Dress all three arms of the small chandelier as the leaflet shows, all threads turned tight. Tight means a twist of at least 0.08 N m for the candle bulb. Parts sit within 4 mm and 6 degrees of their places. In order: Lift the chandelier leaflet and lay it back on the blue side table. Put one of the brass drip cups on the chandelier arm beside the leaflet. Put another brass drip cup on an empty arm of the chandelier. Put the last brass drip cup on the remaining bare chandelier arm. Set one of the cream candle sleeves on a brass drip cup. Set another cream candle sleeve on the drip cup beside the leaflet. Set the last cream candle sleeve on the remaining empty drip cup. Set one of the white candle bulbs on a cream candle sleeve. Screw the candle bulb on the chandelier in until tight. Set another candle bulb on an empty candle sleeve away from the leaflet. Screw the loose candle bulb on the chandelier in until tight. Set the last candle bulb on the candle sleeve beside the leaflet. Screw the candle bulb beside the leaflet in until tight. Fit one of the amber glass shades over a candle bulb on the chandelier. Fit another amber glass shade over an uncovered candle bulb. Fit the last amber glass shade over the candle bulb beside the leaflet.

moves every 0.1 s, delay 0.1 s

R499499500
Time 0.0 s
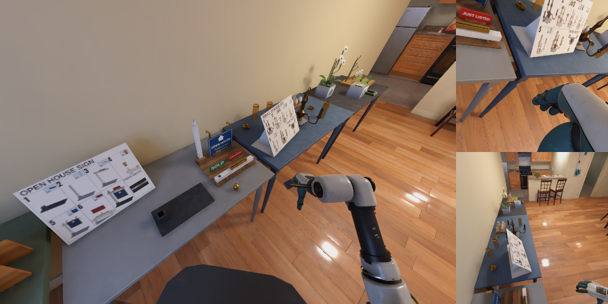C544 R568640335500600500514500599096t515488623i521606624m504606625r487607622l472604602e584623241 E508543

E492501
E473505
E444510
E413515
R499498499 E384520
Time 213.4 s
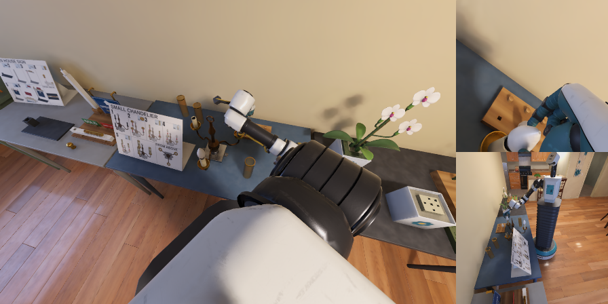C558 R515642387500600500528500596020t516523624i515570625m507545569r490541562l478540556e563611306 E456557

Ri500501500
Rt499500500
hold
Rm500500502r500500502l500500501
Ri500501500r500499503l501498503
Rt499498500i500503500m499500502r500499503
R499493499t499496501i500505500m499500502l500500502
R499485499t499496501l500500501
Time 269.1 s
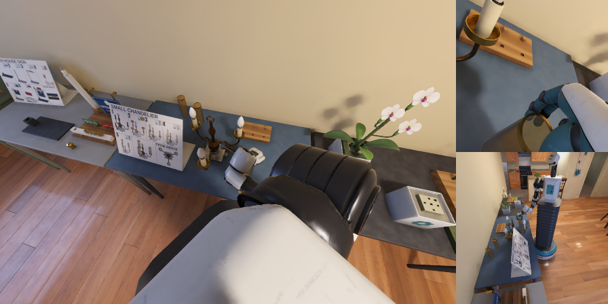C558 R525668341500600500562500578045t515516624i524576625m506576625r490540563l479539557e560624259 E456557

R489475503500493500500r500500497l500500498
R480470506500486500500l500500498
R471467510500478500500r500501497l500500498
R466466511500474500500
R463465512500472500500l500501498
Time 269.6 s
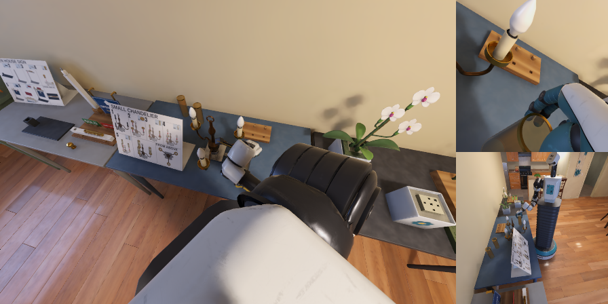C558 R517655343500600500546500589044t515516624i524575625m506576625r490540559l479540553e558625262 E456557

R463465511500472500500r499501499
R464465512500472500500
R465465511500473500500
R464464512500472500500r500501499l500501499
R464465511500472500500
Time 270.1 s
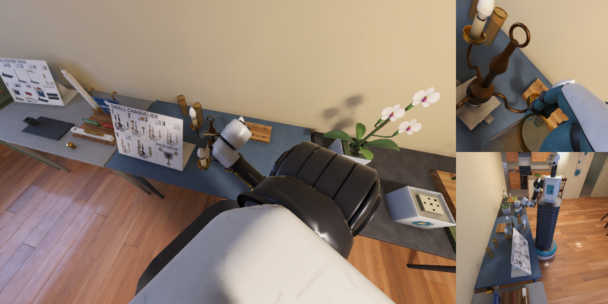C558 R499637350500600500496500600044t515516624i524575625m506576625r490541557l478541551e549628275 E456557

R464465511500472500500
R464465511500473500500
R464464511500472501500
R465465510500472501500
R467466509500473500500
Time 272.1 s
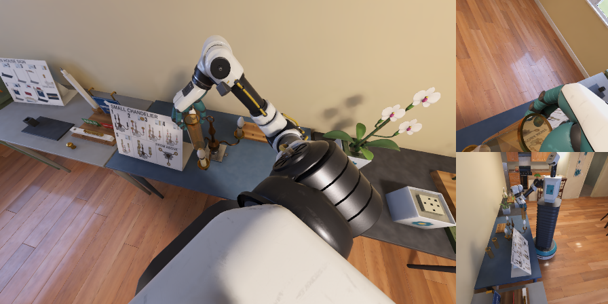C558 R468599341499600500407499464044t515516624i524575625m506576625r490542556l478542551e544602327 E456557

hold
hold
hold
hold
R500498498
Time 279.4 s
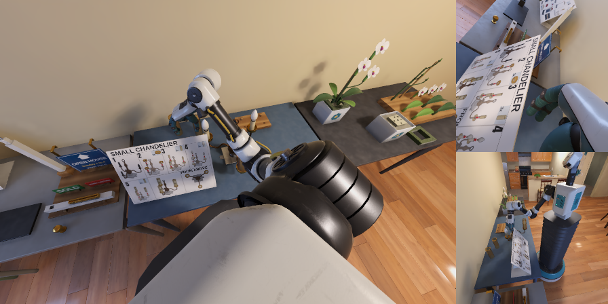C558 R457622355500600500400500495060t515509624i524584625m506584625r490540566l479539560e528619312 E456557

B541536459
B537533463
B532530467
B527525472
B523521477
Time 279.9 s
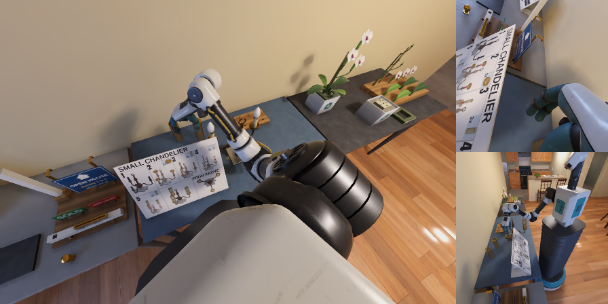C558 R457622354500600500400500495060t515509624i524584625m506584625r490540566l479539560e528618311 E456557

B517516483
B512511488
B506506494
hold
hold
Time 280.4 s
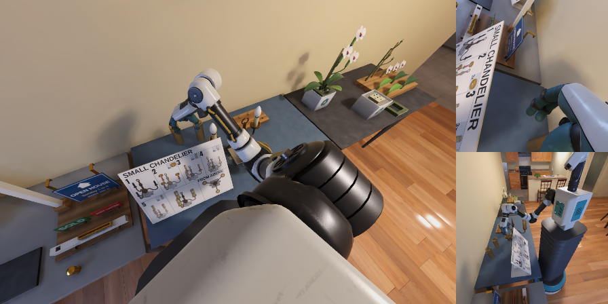C558 R457622354500600500400500495060t515509624i524584625m506584625r490540566l479539560e527618311 E456557

hold
hold
hold
R498504505500502500500
R499509514500504499500
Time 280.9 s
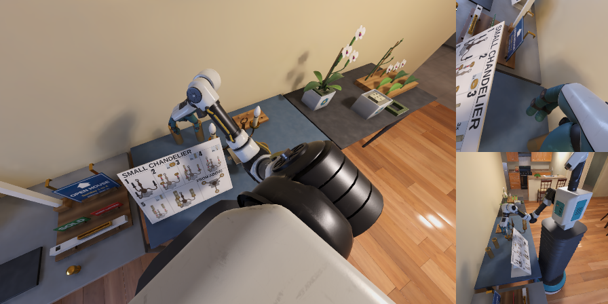C558 R456622354500600500400500495060t515509624i524584625m506584625r490540566l479539560e525619311 E456557

R500517524500507499500
R499522531500509500500
R498526537501511500500
R497527539501511500500
R497528540501511500500
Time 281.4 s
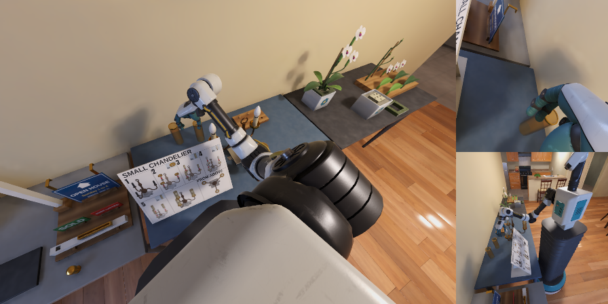C558 R456635372501600499401501512060t515509624i524584625m506584625r490540566l479539560e523617313 E456557

R498528540501512500500
R498528540501512500500
R498527539501511500500
R498526538501511500500
R498524535501511500500
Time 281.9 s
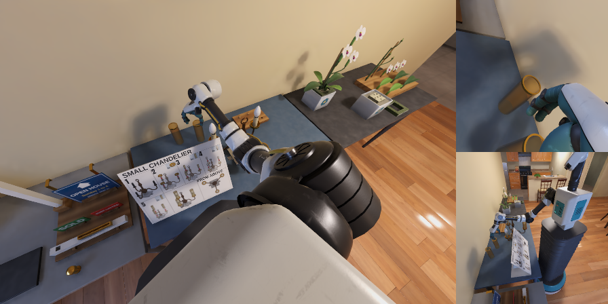C558 R455651394501600499405501532060t515509624i524584625m506584625r490540566l479539560e514611319 E456557

R498517527502508501500
R499511518502505500500
R500505508501503500500
hold
R500498499
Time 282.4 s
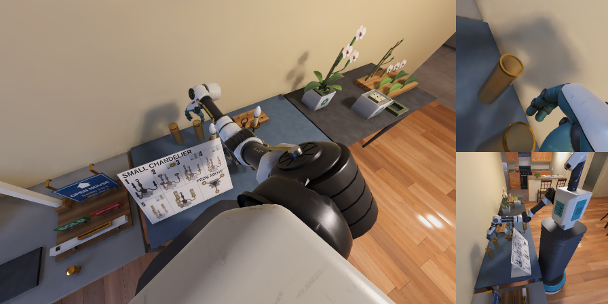C558 R455657403500600499409501541060t515509624i524584625m506584625r490540566l479539560e510607322 E456557

hold
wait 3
R500497498
R501497498
hold
hold
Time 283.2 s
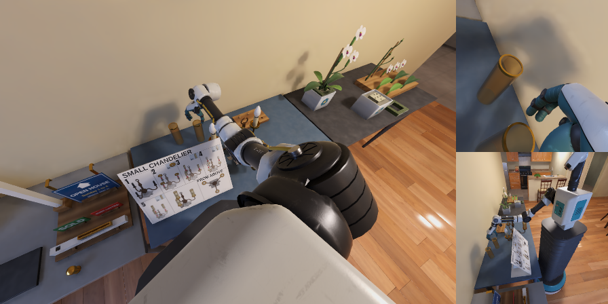C558 R455657403500600500409500541060t515509624i524584625m506584625r490540566l479539560e510607322 E456557

hold
R499504499
R498510499
R498517499
R499520499
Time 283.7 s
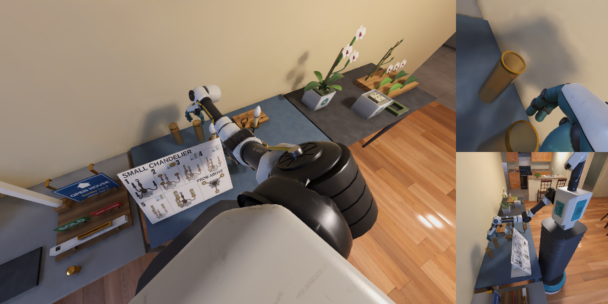C558 R455662403500600499409501541060t515509624i524584625m506584625r490540566l479539560e508606322 E456557

R499518499
R499512499
R500505498
hold
hold
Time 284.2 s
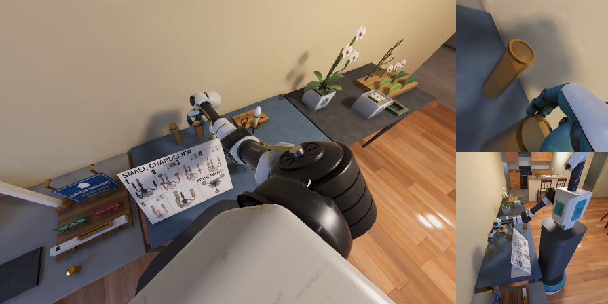C558 R455668403500600499409501541060t515509624i524584625m506584625r490540566l479539560e506606323 E456557

hold
Rt500505500i500495500m500495500
hold
Rt500505500i500495500m500495500
Rt500504500i500495500m500495500
Rt500504500i500495500m500495500
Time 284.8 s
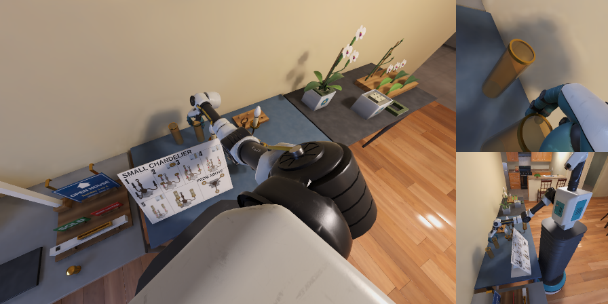C558 R455668403500600500409501541049t515514624i524578625m506579625r490540566l479539560e506606323 E456557

Rt500499500i500495500m500495500
Rt500501500i500499500m500499500
Rt501507499i500498499m500499499r500500499l500500499
Rt501514498i499497499m500497499r500500497l500500497
Rt501515498i499495499m500495499l501500497
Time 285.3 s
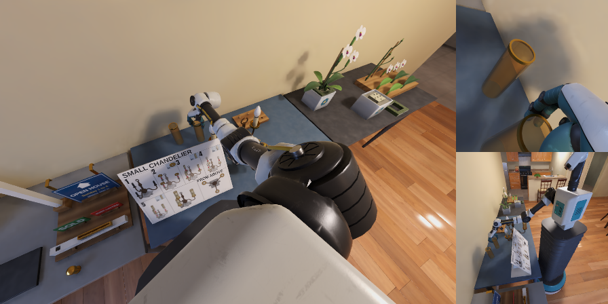C558 R455668403500600500409501541046t515515624i524576625m506576625r490540566l479539559e506606323 E456557

R500497499i499494500r500500497l501501497
R500491499i500492499m500493498r500500497l501501497
R500484499r500500497
R504475499501499500500r500500497l500500498
R509468498
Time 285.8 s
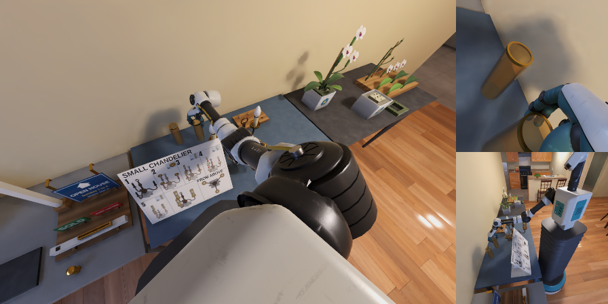C558 R455666403500600500409501541045t515516624i524575625m506576625r490540561l479540555e507606322 E456557

R520463499500497500500i499493499r500501497l500500498
R531462500500494500500
R537462501500493500500
R539463500499493500500r499501498l500501499
R539462500499493500500
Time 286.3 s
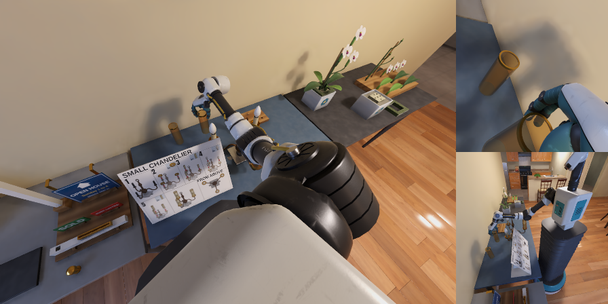C558 R469646404500600501405500533045t515516624i524575625m506576625r490541557l479540552e526606326 E456557

R538463500500493500500
R539463500500493500500
R539462500499493500500
R539462500499493500500
R538463500500493500500
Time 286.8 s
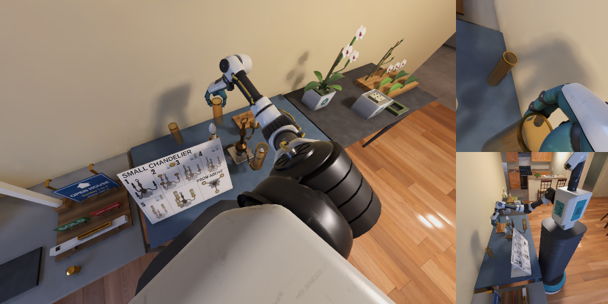C558 R489627404500600500402500520045t515516624i524575625m506576625r490542556l478541551e547595331 E456557

R538464500500493500500
R538463500500493500500
R539462500500493500500
R539463500499493500500
R538464500499493500500
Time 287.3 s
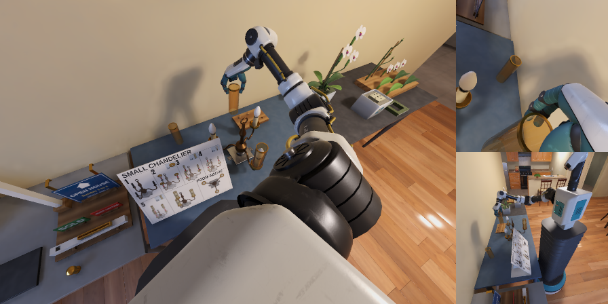C558 R508611405500600501400500508045t515516624i524575625m506576625r490542556l478541551e561581333 E456557

R538463500500493500500
R538464500500493500500
R538468500500493500500
R536486499500493500500
R530506498500494500500
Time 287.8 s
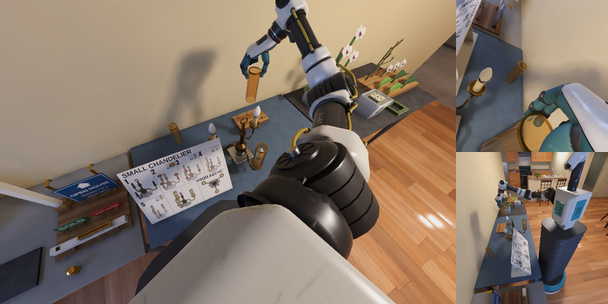C558 R528593405500600501400500495045t515516624i524575625m506576625r490542556l478541551e567567335 E456557

R518517498
R506517498
R500510498
hold
hold
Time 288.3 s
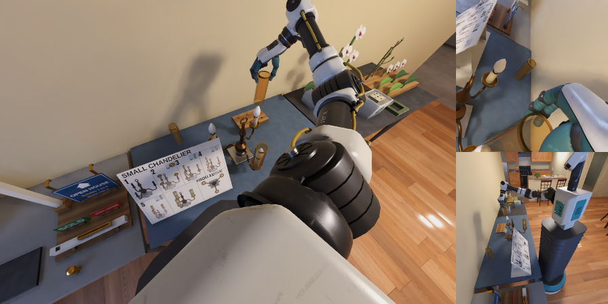C558 R537599406500600500401500490045t515516624i524575625m506576625r490542556l478541551e569566334 E456557

R499498497
hold
hold
hold
hold
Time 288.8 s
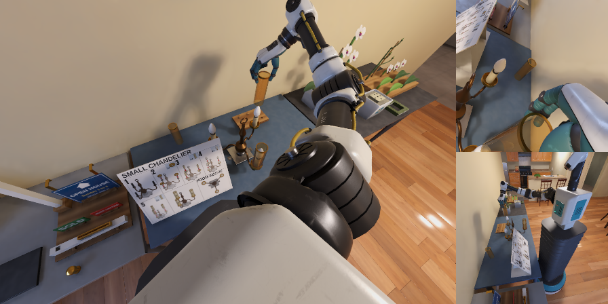C558 R537599406500600500401500490045t515516624i524575625m506576625r490542556l478541551e569566334 E456557

R499498497
hold
hold
R500498497
hold
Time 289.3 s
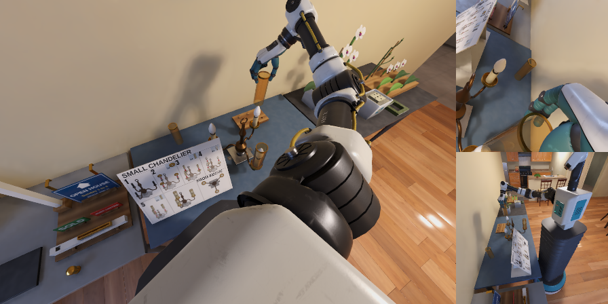C558 R537599405500600500401500490045t515516624i524575625m506576625r490542556l478541551e569566334 E456557

hold
R499505496499500500500
R499514494498500499500
R499522495
R499526497
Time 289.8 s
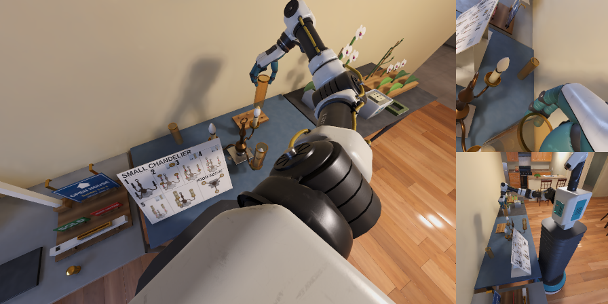C558 R537605404501600498401500490045t515516624i524575625m506576625r490542556l478541551e570568333 E456557

R499528498
R499529497
R499529497
R499529498
R499528498
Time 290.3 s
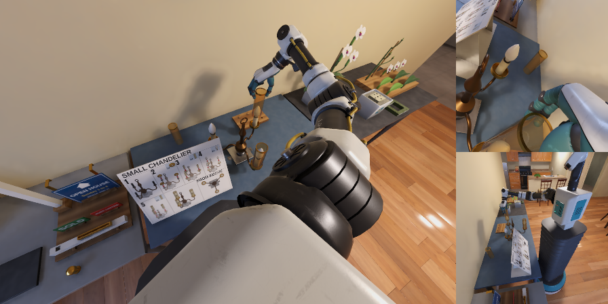C558 R536620404501600498401500490045t515516624i524575625m506576625r490542556l478541551e569573332 E456557

R500527498
R500527497
R499526497
R499520498
R499512498
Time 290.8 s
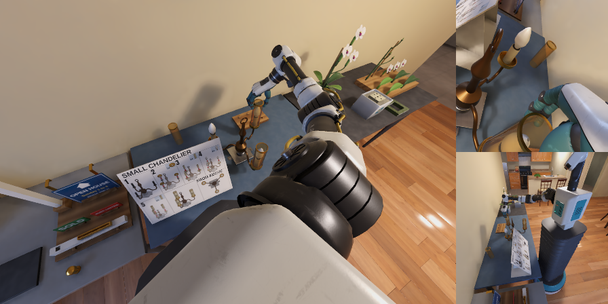C558 R537637404500600498401500490045t515516624i524575625m506576625r490542556l478541551e563581332 E456557

R499505497
hold
hold
hold
Rt500510499i499494499m500496499r500501500l500501500
Rt500503500i500498500m500498500l500501500
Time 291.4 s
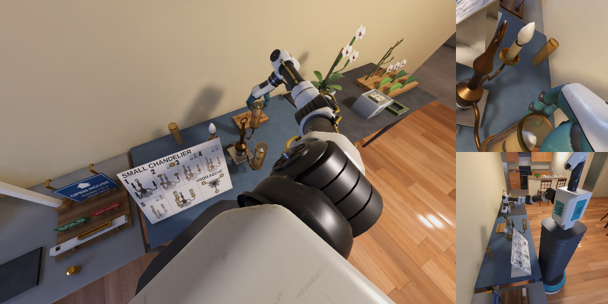C558 R537639404501600499401500490045t515516624i524575625m506576625r490542556l478541551e563582332 E456557

Rt500499500i500501500m500501500r500499500l500499500
Rt500497500i500504500m500503500r500499500l500499500
R500498498t500496500i500505500m500505500
Rt500494500i500508500m500507500r500499504l501500502
R499498498t500497500l501499505
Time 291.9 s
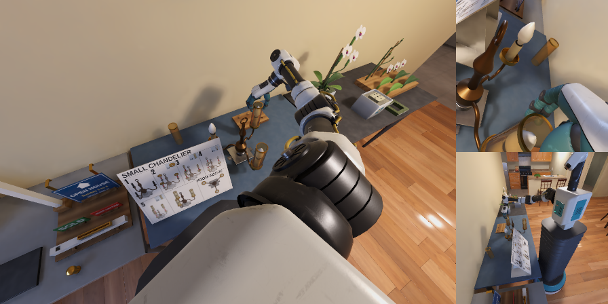C558 R537639404501600498401500490052t515512624i524579625m506579625r490541556l478541551e563582332 E456557

Ri500503500r500499507
hold
Rr500500504l500500502
hold
Rr500500502l500500502
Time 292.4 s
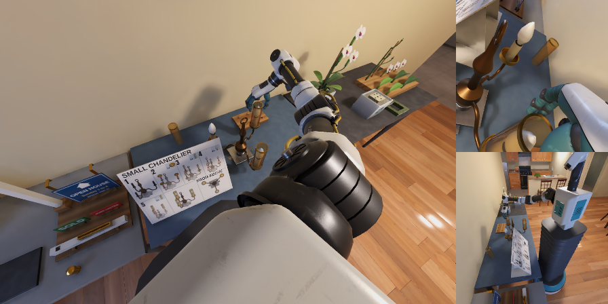C558 R537639404501600498401500490060t515509624i524584625m506584625r490540565l478540558e562582332 E456557

hold
R500496498
R500489498501500500500l501500501
R499480498502500501500
R498467497l500499501
R495458497500498500500
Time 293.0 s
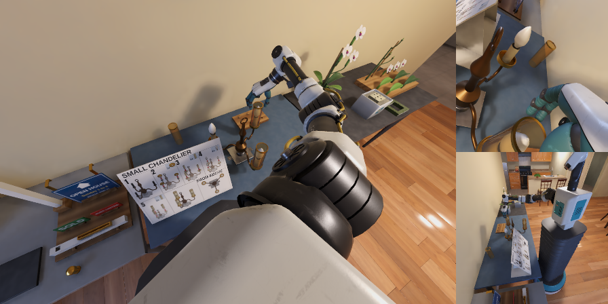C558 R536631404500600500401500490060t515509624i524584625m506584625r490540566l479539559e567578331 E456557

R481462498500493500500
R466477498500488500500
R456497499500484500500
R453513500500483500500
R452520499500483500500
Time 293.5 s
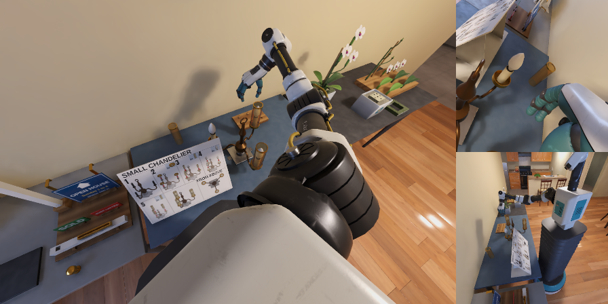C558 R519624405499600500405500468060t515509624i524584625m506584625r490540566l478539560e550582337 E456557

R458519499500485499500
R468514498500488499500
R478509497500492500500
R490503497501496500500
hold
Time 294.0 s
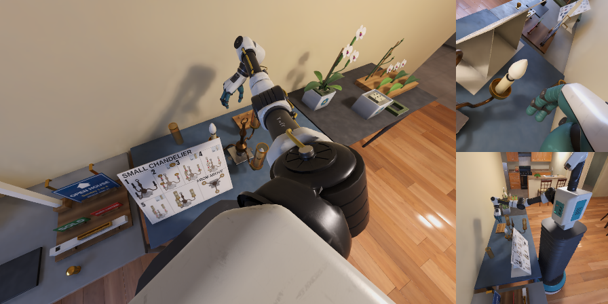C558 R505631405500600499413500451060t515509624i524584625m506584625r490540566l478539560e530581341 E456557

R501498497
hold
hold
R499502497e499502501
R500510497e499510501
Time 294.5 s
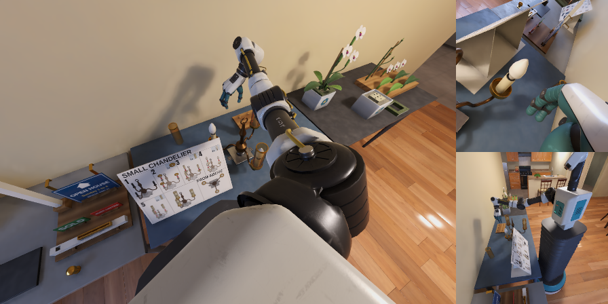C558 R504632405500600500413500450060t515509624i524584625m506584625r490540566l478539560e529581342 E456557

R500520497e498517501
R500525497e497520502
R500520498e499519502
R501517497500500500500e500519502
R501516497e501520501
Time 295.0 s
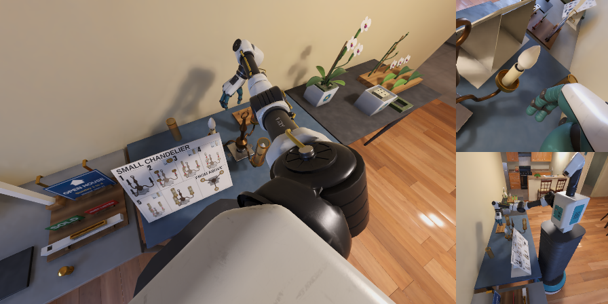C558 R505634405500600500413500450060t515509624i524584625m506584625r490540566l478539560e529582341 E456557

R500515497e502521501
R500510497e504522501
Re503512501
hold
hold
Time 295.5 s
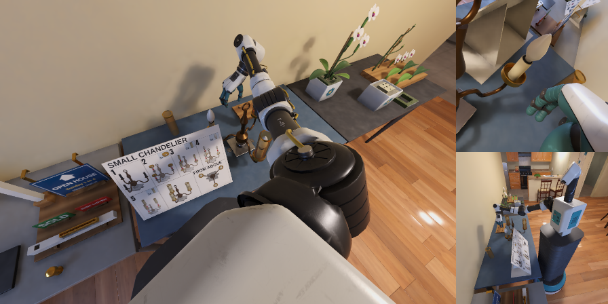C559 R506631404500600500413500451060t515509624i524584625m506584625r490540566l478539560e532583340 E456557

hold
hold
R491497496500502500500
R481495496500505501500
R468493494500509500500
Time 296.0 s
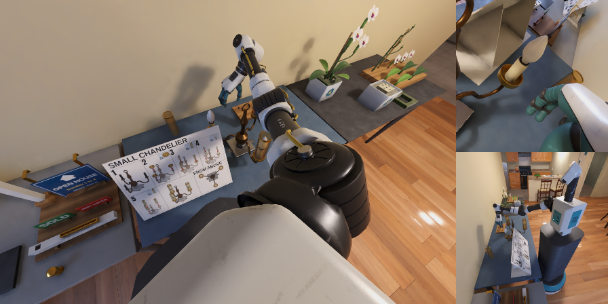C558 R502630403500600500412500453060t515509624i524584625m506584625r490540566l478539560e531584339 E456557

R459491493500512500500
R451492493501513500500
R449494493501514500500
R447496493500515500500
R448498493500515501500
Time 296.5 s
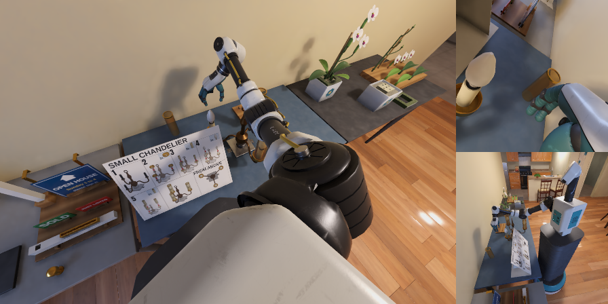C558 R480628401500600500404500473060t515509624i524584625m506584625r490540566l478539560e526591336 E456557

R448501493500515501500
R449503493501514500500
R448505493501514500500
R449507493501514500500
R449510493500514500500
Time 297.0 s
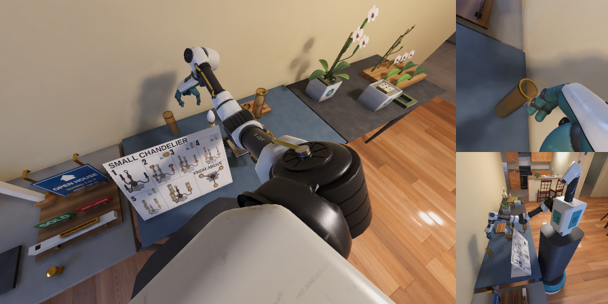C558 R450631399500600500400500503060t515509624i524584625m506584625r490540566l478539560e505596329 E456557

R449511493500514500500
R453513494501513500500
R457513494501512500500
R466511494501510500500
R477507496501507500500
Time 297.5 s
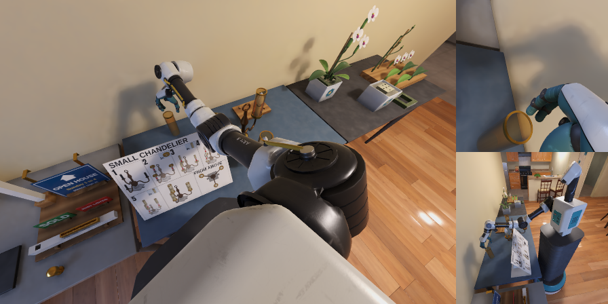C558 R426638396500600500403500526060t515509624i524584625m506584625r490540566l478539560e488593323 E456557

R489504498
hold
hold
hold
hold
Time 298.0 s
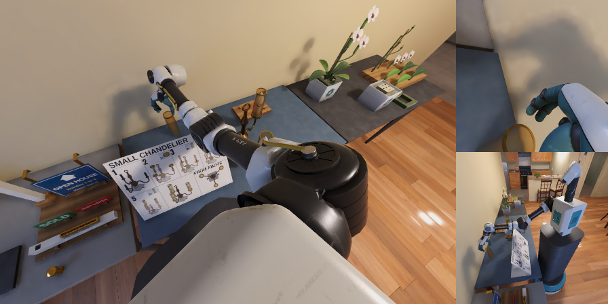C558 R423639396500600500404500528060t515509624i524584625m506584625r490540566l478539560e485592323 E456557

R500498498
hold
R501498499
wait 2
R500498498
hold
R500501498
R501507498
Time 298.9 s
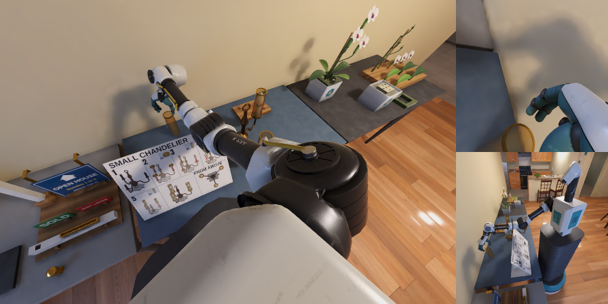C558 R423639397500600500404500528060t515509624i524584625m506584625r490540566l478539560e486592323 E456557

R501514499
R501520499
R501520499
R501515498
R500508498
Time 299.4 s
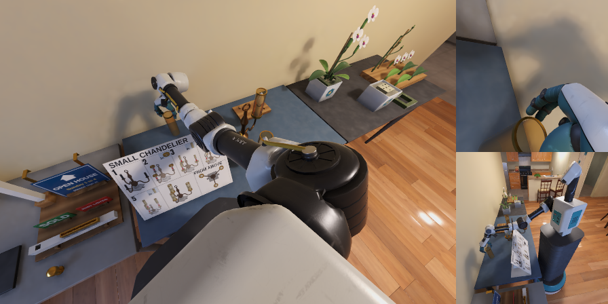C558 R424649397500600500404500528060t515509624i524584625m506584625r490540566l478539560e485591323 E456557

hold
hold
hold
hold
Rt500505500i500495500m500495500
hold
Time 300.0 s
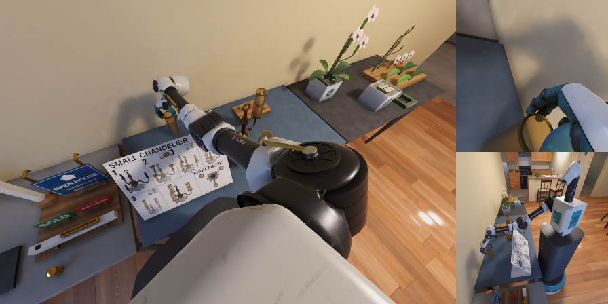C558 R423650397500600500404500528060t515509624i524584625m506584625r490540566l478539560e485591323 E456557

Rt500505500i500495500m500495500
Rt500504500i500495500m500495500
Rt500504500i500495500m500495500
Rt500499500i500495500m500495500
Rt500501500i500499500m500499500
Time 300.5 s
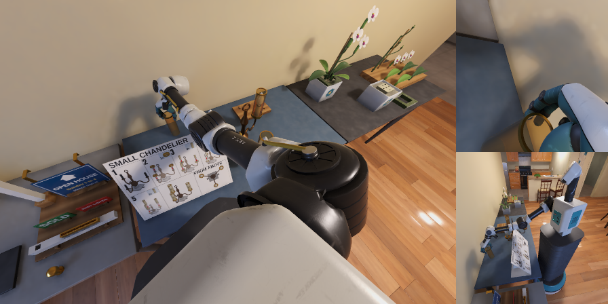C558 R423650397500600500404500528047t515513624i524575626m506575625r490540566l478539560e485591323 E456557

Rt501507499i499498499m500499499r500501499l501500499
Rt501514498i499497499m500497499r500500497l501500497
Rt501515498i499495499m500495499
R500497499t501513499i499494500m500494499r500500497l501500497
R500491499i499492499m500493498r500500497l501501497
R501483498r500500497
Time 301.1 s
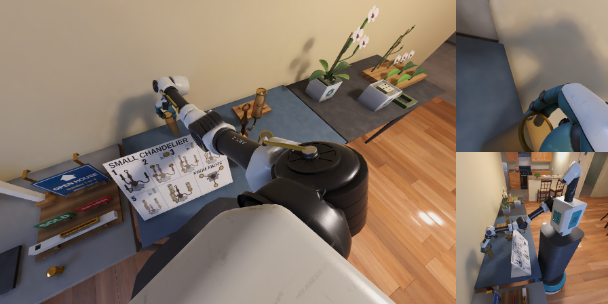C558 R423650397500600500404500528045t515516624i524576626m506576625r490540563l479539556e485591323 E456557

R502471497r500500497l500500498
R505461496t500514498i500493499m500494499r500500497l500500498
R511453495
R518449492500499500500
R525451489500498500500r500501498l500501499
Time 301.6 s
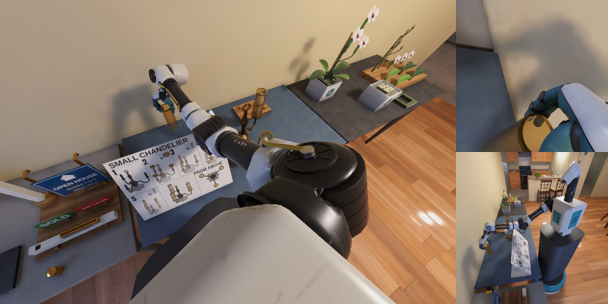C558 R426635396500600501404500528045t514516624i524575625m506576625r490540559l479540553e488595322 E456557

R531454487499498500500
R534456486499498500500
R535456486499497500500t502514498r499501499l500501499
R535457485499497500500
R536457485500497500500
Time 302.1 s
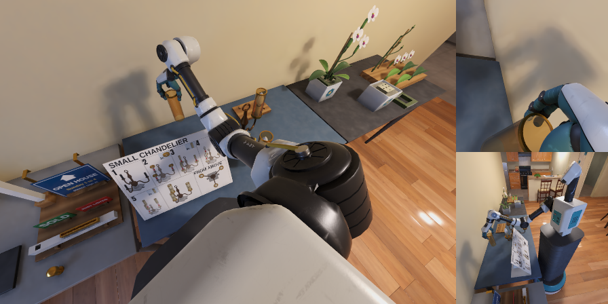C558 R443609389499600501403499524045t514516624i524575625m506576625r490541557l478541551e503600326 E456557

R536457485r500502499
R536457486499498499500
R536457486499497499500
R535456486499497500500
R536457485
